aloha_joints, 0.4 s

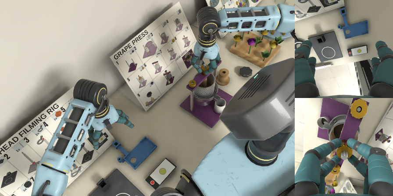R joints 106 47 -94 106 -77 94 -155, 451 -169 227, 0 0 -100, 83 56 0, 9, tips 19 -11 131, 19 13 131, -19 16 131, -19 -13 131. L joints 118 66 -100 118 -73 98 -38, 401 255 253, 0 0 -100, 0 -100 0, 112, tips 19 66 131, 19 -66 131, -19 -66 131, -19 66 131. Torso joints 656. Base. Camera -52 271 1014, 53 -20 -82, -51 -85 -13
[2.058, 1.153, -1.752, 2.062, -1.273, 1.712, -0.659, 1.00, 0.019, 0.066, 0.131, 0.019, -0.066, 0.131, -0.019, -0.066, 0.131, -0.019, 0.066, 0.131, 1.854, 0.812, -1.646, 1.852, -1.351, 1.644, -2.699, 0.08, 0.019, -0.011, 0.131, 0.019, 0.013, 0.131, -0.019, 0.016, 0.131, -0.019, -0.013, 0.131, 0.656, 0.000, 0.000, 0.000]

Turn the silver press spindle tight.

[2.059, 1.153, -1.752, 2.062, -1.272, 1.713, -0.658, 1.00, 0.019, 0.066, 0.131, 0.019, -0.066, 0.131, -0.019, -0.066, 0.131, -0.019, 0.066, 0.131, 1.905, 0.809, -1.709, 1.848, -1.319, 1.612, -1.807, 0.00, 0.019, 0.000, 0.126, 0.019, -0.004, 0.124, -0.019, -0.005, 0.123, -0.019, 0.005, 0.123, 0.656, 0.000, 0.000, 0.000]
